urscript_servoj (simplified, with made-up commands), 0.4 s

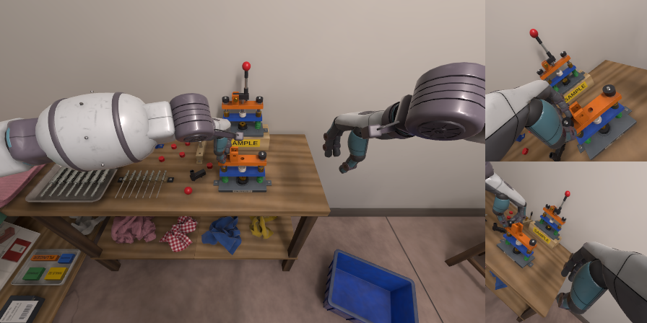R joints 130 74 -104 136 -120 65 -120, 586 -249 245, 0 0 -100, 99 17 0, 37, tips 21 30 153, 33 87 154, 9 87 155. L joints 103 44 -86 120 41 -76 72, 697 65 158, 5 0 -100, -99 14 -5, 19, tips 27 -36 153, 35 -78 155, 8 -74 153. Torso joints 443. Base. Head 0 46. Camera 214 0 619, 69 0 -72, 0 -100 0
right: servoj([2.2680, 1.2904, -1.8178, 2.3762, -2.0965, 1.1348, -2.0921])
right: rq_move(176)
right: set_thumb([0.021, 0.030, 0.153])
right: set_index([0.033, 0.087, 0.154])
right: set_middle([0.009, 0.087, 0.155])
left: servoj([1.7999, 0.7763, -1.4993, 2.0947, 0.7208, -1.3216, 1.2529])
left: rq_move(214)
left: set_thumb([0.027, -0.036, 0.153])
left: set_index([0.035, -0.078, 0.155])
left: set_middle([0.008, -0.074, 0.153])
set_torso([0.443])
set_base([0.000, 0.000, 0.0000])
set_head([-0.0035, 0.8026])

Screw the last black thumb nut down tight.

right: rq_move(175)
right: set_thumb([0.022, 0.029, 0.153])
left: servoj([1.7992, 0.7751, -1.4990, 2.0944, 0.7214, -1.3194, 1.2530])
left: rq_move(171)
left: set_thumb([0.022, -0.029, 0.153])
left: set_index([0.034, -0.087, 0.155])
left: set_middle([0.009, -0.088, 0.154])
set_base([0.000, 0.000, -0.0002])
